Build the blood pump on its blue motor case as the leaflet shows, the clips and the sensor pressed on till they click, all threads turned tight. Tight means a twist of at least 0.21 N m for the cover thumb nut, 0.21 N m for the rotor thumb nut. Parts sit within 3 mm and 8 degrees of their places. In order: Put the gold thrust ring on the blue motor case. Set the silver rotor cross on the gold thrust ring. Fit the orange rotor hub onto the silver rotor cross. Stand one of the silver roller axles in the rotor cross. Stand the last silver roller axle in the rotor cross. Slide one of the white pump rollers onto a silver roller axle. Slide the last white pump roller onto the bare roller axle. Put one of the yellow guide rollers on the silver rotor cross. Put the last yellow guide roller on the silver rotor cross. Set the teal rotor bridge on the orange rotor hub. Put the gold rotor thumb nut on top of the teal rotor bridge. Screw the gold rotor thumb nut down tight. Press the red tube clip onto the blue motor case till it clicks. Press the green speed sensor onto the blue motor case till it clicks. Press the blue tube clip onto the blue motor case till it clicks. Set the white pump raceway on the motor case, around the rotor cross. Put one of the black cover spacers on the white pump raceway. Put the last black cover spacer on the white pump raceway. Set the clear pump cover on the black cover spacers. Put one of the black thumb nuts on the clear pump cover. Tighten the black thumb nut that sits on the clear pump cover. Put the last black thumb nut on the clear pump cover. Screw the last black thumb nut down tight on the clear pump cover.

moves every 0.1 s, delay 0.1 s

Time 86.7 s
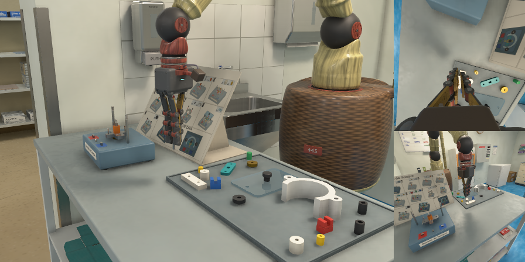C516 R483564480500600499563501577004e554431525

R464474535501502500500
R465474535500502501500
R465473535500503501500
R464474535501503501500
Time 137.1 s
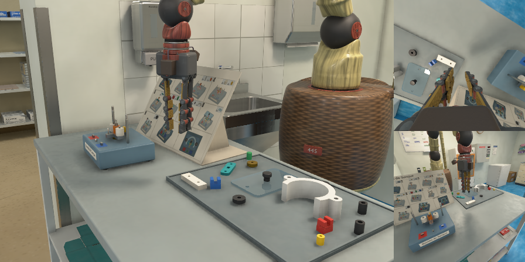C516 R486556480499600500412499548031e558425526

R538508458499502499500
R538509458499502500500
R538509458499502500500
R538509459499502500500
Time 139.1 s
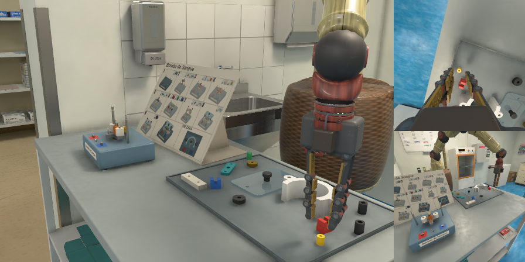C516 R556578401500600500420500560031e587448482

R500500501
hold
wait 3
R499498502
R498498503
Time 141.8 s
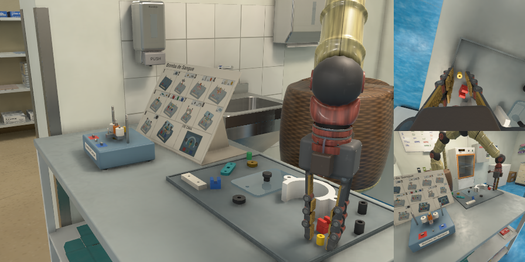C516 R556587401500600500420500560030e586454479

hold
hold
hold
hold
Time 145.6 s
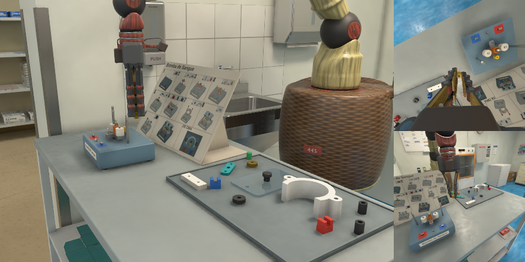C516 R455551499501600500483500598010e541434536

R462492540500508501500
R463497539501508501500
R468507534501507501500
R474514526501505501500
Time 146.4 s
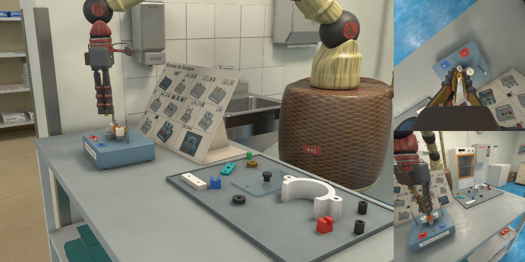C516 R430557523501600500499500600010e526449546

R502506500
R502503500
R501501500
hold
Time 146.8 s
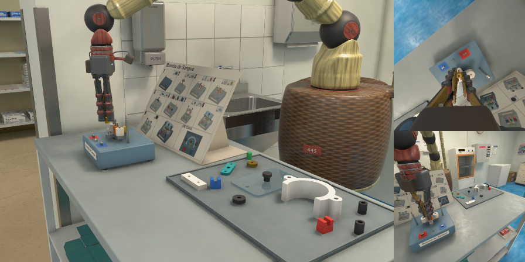C516 R430561523500600500499500600010e525451546

hold
hold
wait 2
R504498500
R504498499
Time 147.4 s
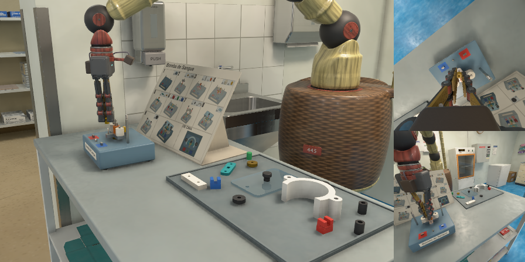C516 R430562523500600500499500600010e525451546

hold
hold
hold
hold
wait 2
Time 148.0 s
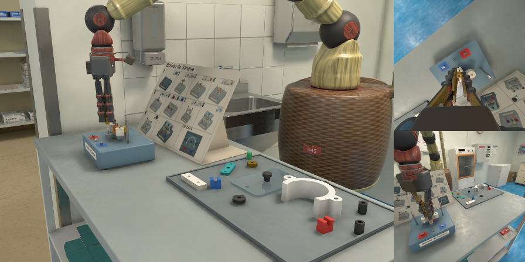C516 R431562523500600500499500600010e525451546

R502502501
R502507501
R502509501
R502507500
R502505500
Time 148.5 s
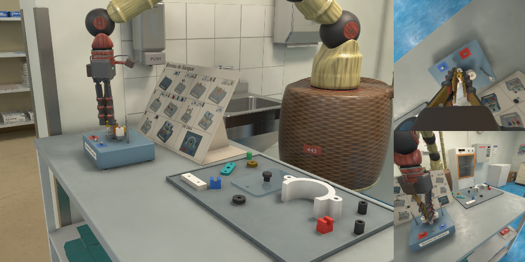C516 R431564523500600500499500600010e525452546

R502503500
R502501500
hold
hold
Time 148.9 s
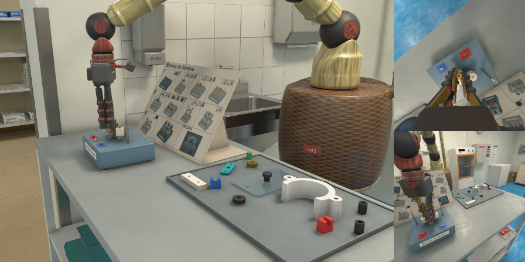C516 R431567523500600500499500600010e524453546

hold
R502501500
R502503500
R502505500
R502505501
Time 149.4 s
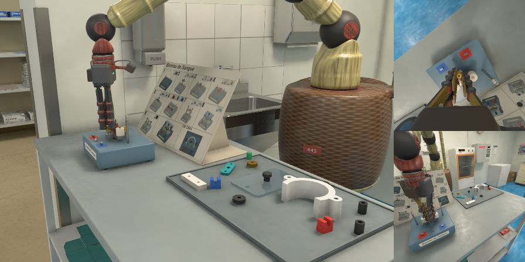C516 R431568523500600500499500600010e524454546

R502503501
R502502501
hold
hold
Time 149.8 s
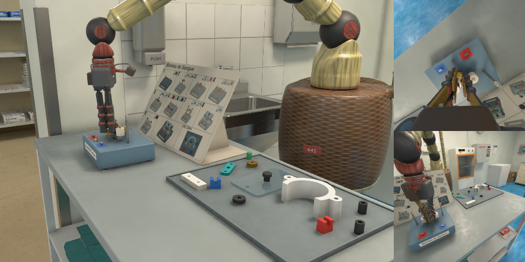C516 R431570523500600500499500600010e524455546

R502499500500500500510
hold
hold
hold
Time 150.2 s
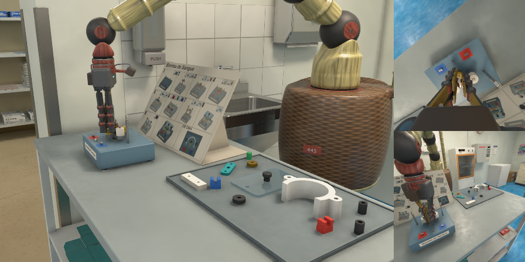C516 R431570523500600500499500600012e524455546

hold
hold
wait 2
R501491500
R501483500
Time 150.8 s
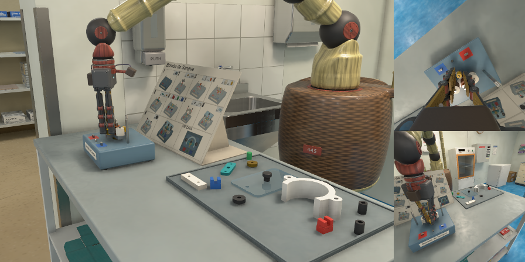C516 R431570523500600500499500600020e524455546

R501468500
R503458501
R506454499500502500500
R511459497500505500517
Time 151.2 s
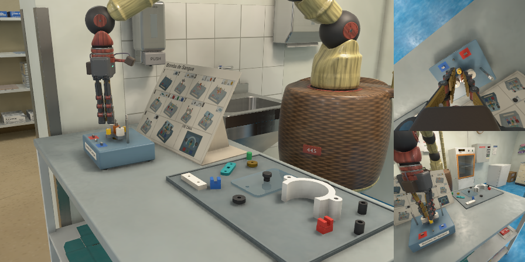C516 R431560523500600500499500600020e526449546

R519470494500511500500
R527480491500516500500
R533490489500519499500
R534496488500520499500
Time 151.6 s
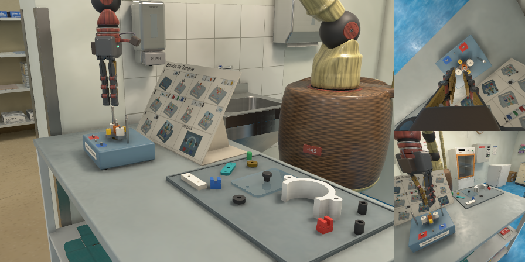C516 R436548522499600500510500600020e533439546

R535501489500520499500
R534504489500520500500
R534505489500520500500
R534506489500520500500
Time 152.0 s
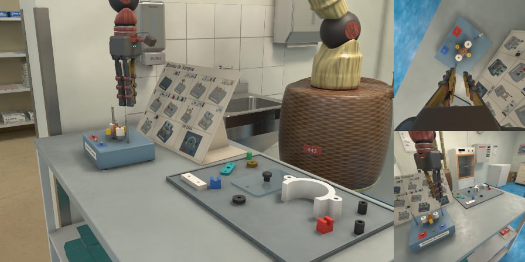C516 R451548516499600500540500592022e541431544

R534507488500520499500
R533508489500520499500
R533508489500520500500
R533508489500520500500
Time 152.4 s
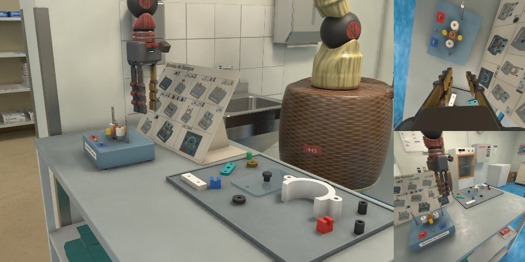C516 R462551512499600500562500579037e548426542

R534507489499520500500
R534507489499519500500
R533508489500519500500
R533508488500520499500
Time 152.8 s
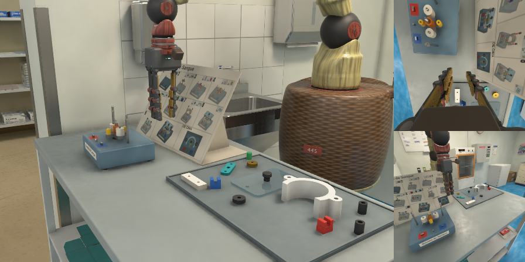C516 R476555507499600500581501558037e555422541

R533508489500520499500
R533507489500520500500
R533507489500520500500
R534508489500520500500
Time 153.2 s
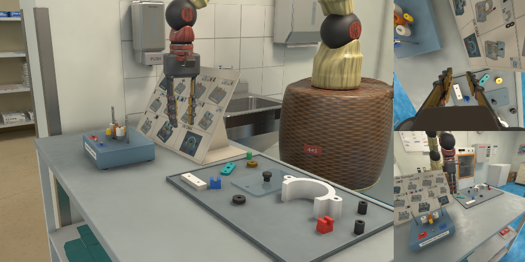C516 R490559502499600500595501530037e560420538

R533508489500520500500
R533509489499520500500
R532510489499520499500
R532512490500520499500
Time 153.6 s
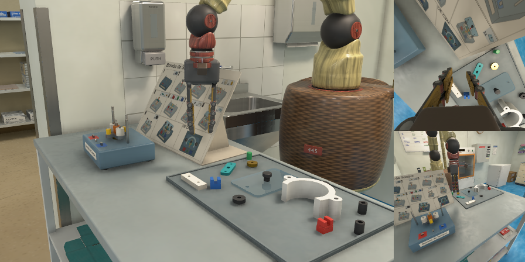C516 R503564497499600500600501501037e566419536

R531514490500520500500
R530516491500519500500
R526518492500514500500
R521521494500509500500
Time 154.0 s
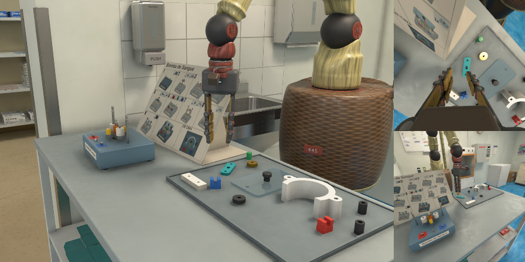C516 R515570493499600501596501473037e569419532

R512519497499504500500
R504514500
R500508501
R500503501
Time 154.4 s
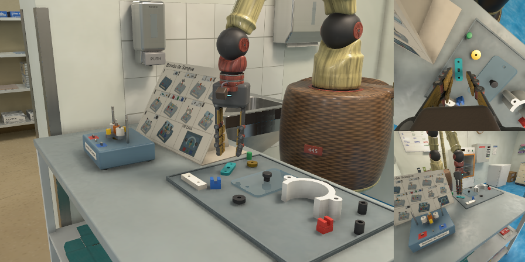C516 R521577491499600501594501466037e569423528

R501500501
R501499501
hold
hold
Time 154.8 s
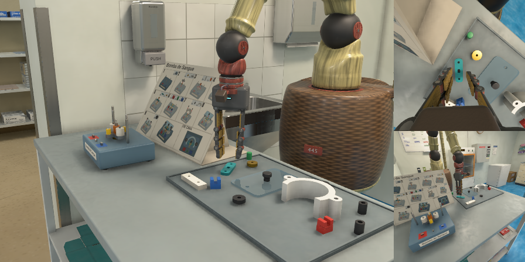C516 R521579491499600500594501466037e568423528

hold
Re492500493
R499499501
hold
hold
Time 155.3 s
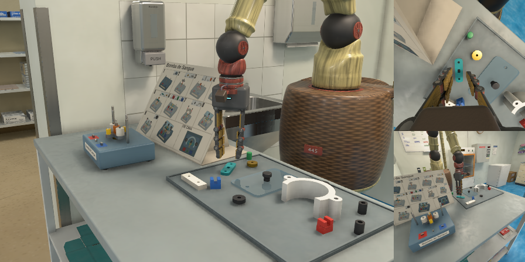C516 R521579491499600500594501466037e567423527

hold
hold
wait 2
R500503501500501500500
R501508501
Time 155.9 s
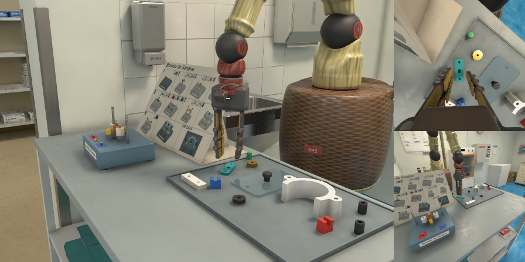C516 R521579491499600500594501466037e567423527

R501514501
R501517500
R501515501
R501511501
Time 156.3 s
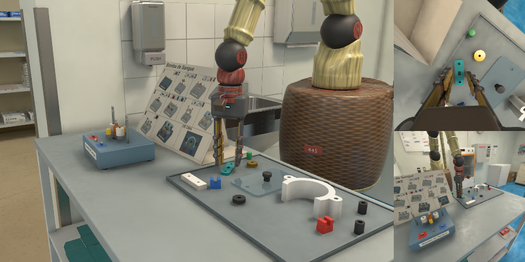C516 R521586491500600500594501465037e564427525

R500505501
R501502501
R501500501
hold
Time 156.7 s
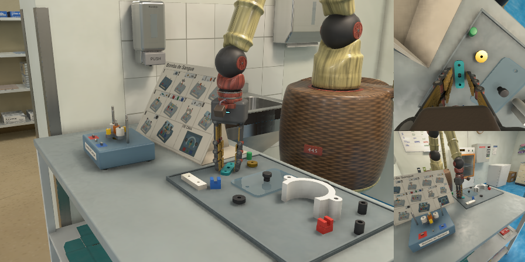C516 R521589491499600500594501465037e563429524

R501499501500500500475
hold
hold
R500498500
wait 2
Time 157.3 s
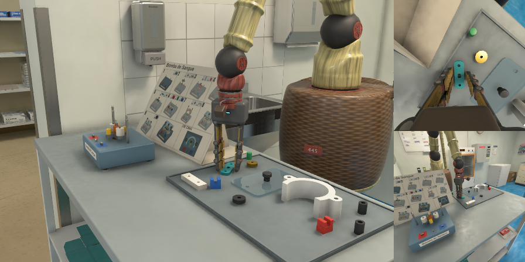C516 R521589491500600500594501465032e563429524

R501499501
hold
hold
hold
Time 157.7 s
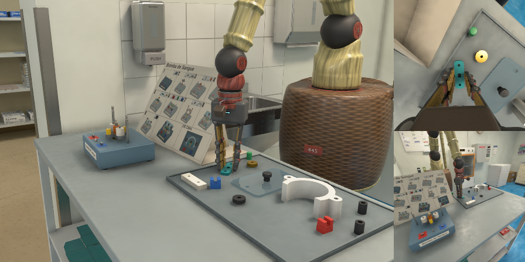C516 R520589491499600500594501465025e563429524

R501493501
R501485501
R500471500
R499460501
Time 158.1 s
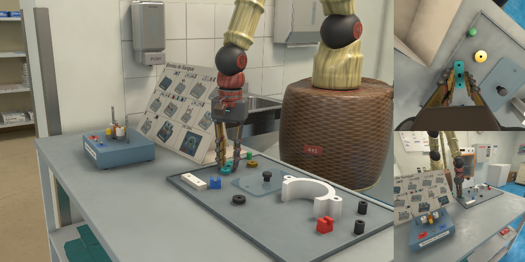C516 R520586491499600500594501465025e564428525

R493454504500497500500
R484455507500493499500
R472461512500489499500
R461467516500487499500
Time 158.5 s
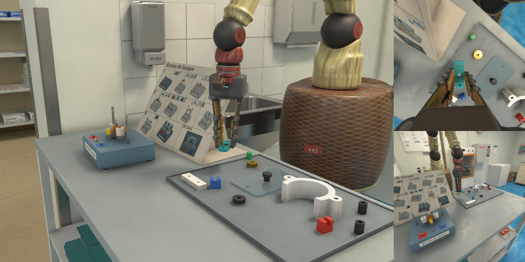C516 R518570493499600500595501469025e570418532

R454474520501485500500
R451479522501485500500
R451483522500485501500
R451486522500485501500
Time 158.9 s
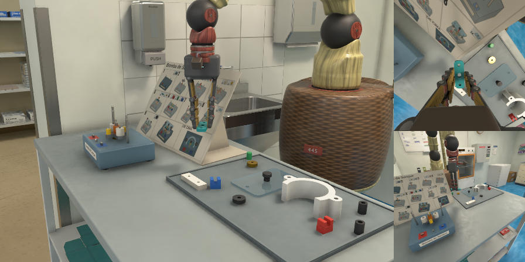C516 R503560499500600500599500486025e565417538

R451486522500485501500
R451486521501485501500
R451486521501485501500
R452486521500485501500
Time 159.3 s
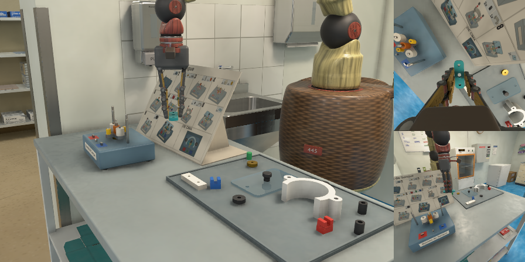C516 R479554509500600500600500510025e556420542

R451486521500485501500
R451487521500485501500
R452490522500485501500
R452493521500485501500
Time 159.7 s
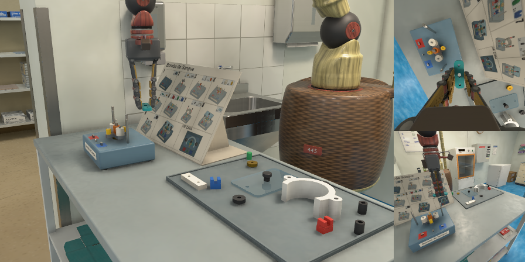C516 R461549516500600500596500529025e545427545

R457499519500487501500
R464505516500490501500
R477513511500494501500
R488518506501497502500
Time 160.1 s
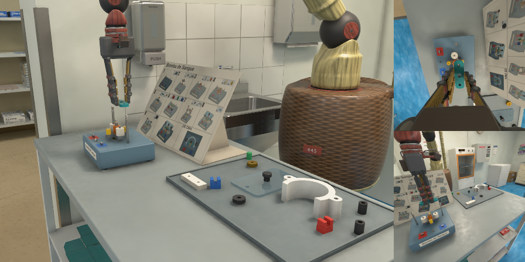C516 R440549525501600500588500548025e534437548

R497517503
R501512501500500501500
R502506500
R502504500
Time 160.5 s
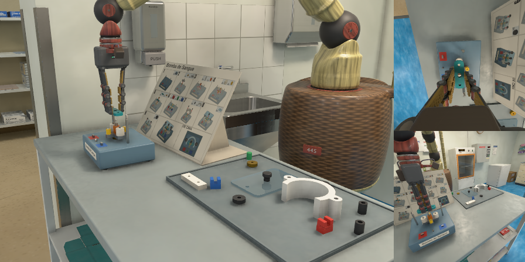C516 R436555527499600500586500550025e530442548

hold
hold
hold
hold
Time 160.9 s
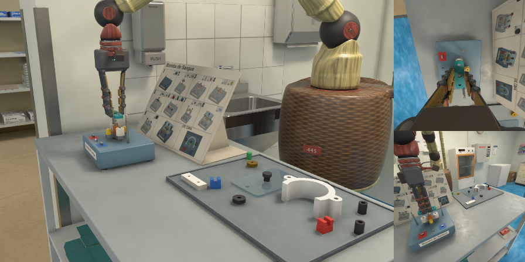C516 R436557527500600500586500550025e530443548

hold
hold
R502497500
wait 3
R502498500
hold
hold
R502504500
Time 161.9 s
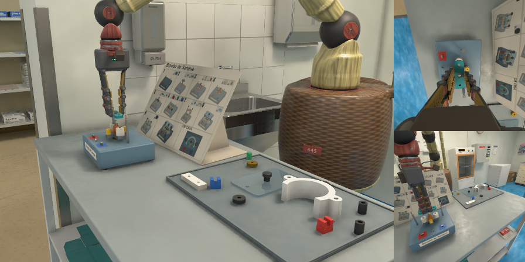C516 R437557526499600500586500550025e530443548

R502510500500499500500
R502514500
R501512500
R502509501
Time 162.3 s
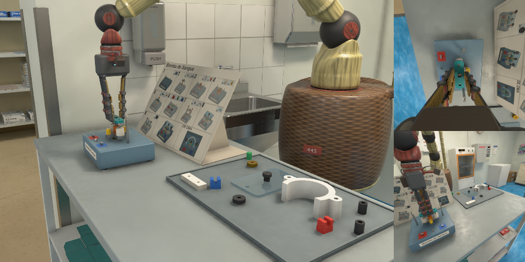C516 R436562526500600500586500551025e529445548

R502506501
R502504501
R502503500
R502501500
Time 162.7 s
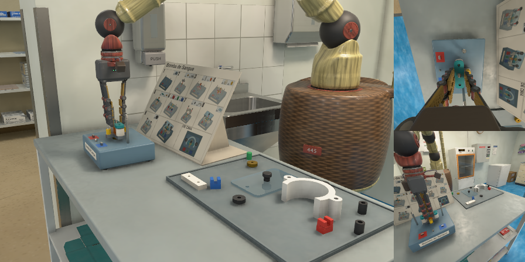C516 R436565526500600500586500551025e528446548

hold
hold
R502499500500500500513
hold
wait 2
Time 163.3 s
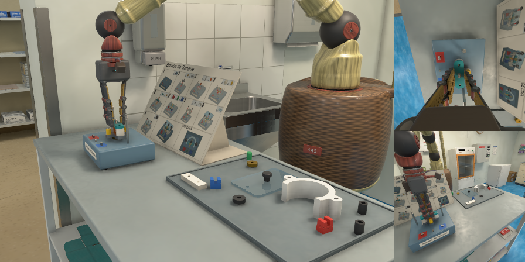C516 R437565526499600500586500551026e528447548

hold
hold
hold
hold
R502492500
